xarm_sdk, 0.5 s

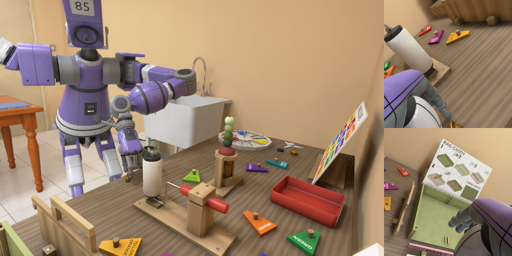R 486 -317 1144, 0 0 -100, 100 0 0, 96, tips 15 -12 123, 21 106 124, 4 106 125, -13 107 122. L 496 27 795, 0 0 -100, -100 -2 0, 19, tips 15 -23 124, 15 -70 126, 6 -44 74, -10 -40 66. Base. Camera 1154 -179 1144, -79 54 -27, 55 83 5
right.set_servo_cartesian([485.8, -316.8, 1143.7, -180.0, 0.0, 90.0])
right.set_gripper_position(850)
right.move_thumb(15.0, -12.0, 123.1)
right.move_index(21.1, 105.6, 124.2)
right.move_middle(4.0, 106.3, 125.3)
right.move_ring(-12.5, 106.7, 121.6)
left.set_servo_cartesian([496.4, 26.6, 795.3, 179.8, -0.2, -88.7])
left.set_gripper_position(167)
left.move_thumb(14.9, -23.3, 124.4)
left.move_index(15.4, -70.5, 125.5)
left.move_middle(6.2, -43.8, 74.2)
left.move_ring(-9.7, -40.3, 65.6)
base.move(0.0, 0.0, 0.0)

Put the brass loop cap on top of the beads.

right.set_servo_cartesian([485.7, -316.8, 1144.0, -180.0, 0.0, 90.0])
left.set_servo_cartesian([496.6, 23.8, 777.9, 179.9, -0.2, -88.8])
left.set_gripper_position(168)
left.move_thumb(14.1, -23.7, 124.4)
left.move_index(15.2, -69.4, 125.5)
left.move_middle(6.2, -43.3, 73.9)
left.move_ring(-9.7, -40.2, 65.2)
base.move(0.0, 0.1, 0.0)
